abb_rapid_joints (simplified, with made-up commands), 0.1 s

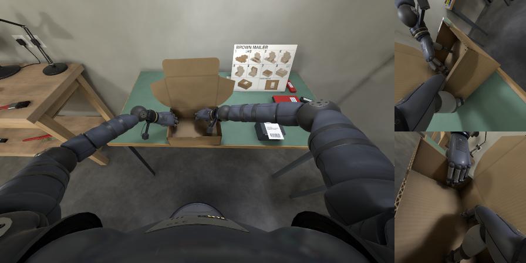R joints 76 24 -113 77 55 -19 21, 613 -36 851, 19 -1 -98, 55 83 10, 94, tips 15 -8 124, 21 100 126, 4 102 125, -12 102 122, -27 102 104. L joints 47 40 -65 79 -98 41 108, 601 160 849, 41 3 -91, -6 100 1, 5, tips 15 -48 123, 21 -67 124, 4 -69 124, -13 -69 121, -28 -70 109. Torso joints 775. Base. Head 0 55. Camera 123 1 1476, 57 0 -82, 0 -100 0
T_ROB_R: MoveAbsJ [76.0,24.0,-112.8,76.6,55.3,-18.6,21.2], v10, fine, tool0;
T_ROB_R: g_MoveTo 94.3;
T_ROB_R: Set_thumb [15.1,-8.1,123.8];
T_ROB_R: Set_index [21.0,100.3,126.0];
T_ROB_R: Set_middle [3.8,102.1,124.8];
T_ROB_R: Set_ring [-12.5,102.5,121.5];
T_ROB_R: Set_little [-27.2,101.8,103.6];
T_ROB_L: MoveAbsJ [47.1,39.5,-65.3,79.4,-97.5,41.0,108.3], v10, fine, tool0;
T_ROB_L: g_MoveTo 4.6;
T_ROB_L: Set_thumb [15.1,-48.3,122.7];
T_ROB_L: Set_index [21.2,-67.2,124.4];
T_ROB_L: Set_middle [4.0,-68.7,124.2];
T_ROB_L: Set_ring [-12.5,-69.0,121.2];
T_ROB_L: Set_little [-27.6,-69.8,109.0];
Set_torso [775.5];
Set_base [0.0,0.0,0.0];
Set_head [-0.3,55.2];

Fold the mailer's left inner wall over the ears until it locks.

T_ROB_R: MoveAbsJ [79.3,18.5,-119.4,66.5,75.3,-13.0,7.7], v500, fine, tool0;
T_ROB_R: g_MoveTo 94.0;
T_ROB_R: Set_thumb [15.0,-7.7,124.1];
T_ROB_R: Set_index [21.0,101.2,126.2];
T_ROB_R: Set_middle [3.7,102.1,124.9];
T_ROB_R: Set_ring [-12.5,102.7,121.5];
T_ROB_R: Set_little [-29.0,101.9,103.6];
T_ROB_L: MoveAbsJ [50.4,33.2,-63.6,67.3,-91.6,44.3,98.5], v500, fine, tool0;
T_ROB_L: g_MoveTo 0.0;
T_ROB_L: Set_thumb [18.1,-69.9,111.6];
T_ROB_L: Set_index [20.7,-56.6,121.3];
T_ROB_L: Set_middle [4.1,-65.7,123.0];
T_ROB_L: Set_ring [-12.3,-67.0,120.7];
T_ROB_L: Set_little [-27.6,-67.8,109.0];
